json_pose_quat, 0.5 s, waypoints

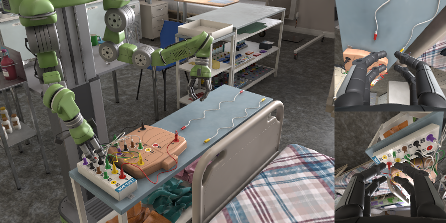R 482 -291 169, 14 31 -94, -91 42 0, 17, tips 18 -16 147, 18 16 146, -18 16 146, -18 -17 147. L 483 283 170, 14 -31 -94, 90 43 0, 16, tips 18 16 147, 18 -16 146, -18 -17 147, -18 17 146. Base. Camera 1335 -812 855, -61 63 -48, 73 68 -3
{"right": {"position": [0.482, -0.291, 0.169], "rotation": [0.146, -0.528, 0.831, 0.095], "gripper": 0.017, "thumb": [0.018, -0.016, 0.147], "index": [0.018, 0.016, 0.146], "middle": [-0.018, 0.016, 0.146], "ring": [-0.018, -0.017, 0.147]}, "left": {"position": [0.483, 0.283, 0.170], "rotation": [0.145, 0.528, 0.832, -0.093], "gripper": 0.016, "thumb": [0.018, 0.016, 0.147], "index": [0.018, -0.016, 0.146], "middle": [-0.018, -0.017, 0.147], "ring": [-0.018, 0.017, 0.146]}, "base": [0.000, 0.000, 0.000]}

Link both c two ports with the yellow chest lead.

{"right": {"position": [0.482, -0.290, 0.170], "rotation": [0.143, -0.528, 0.832, 0.092], "thumb": [0.018, -0.016, 0.146], "index": [0.018, 0.017, 0.146], "middle": [-0.018, 0.018, 0.147]}, "left": {"position": [0.483, 0.285, 0.169], "rotation": [0.146, 0.528, 0.832, -0.094]}, "base": [0.000, 0.104, -0.002]}
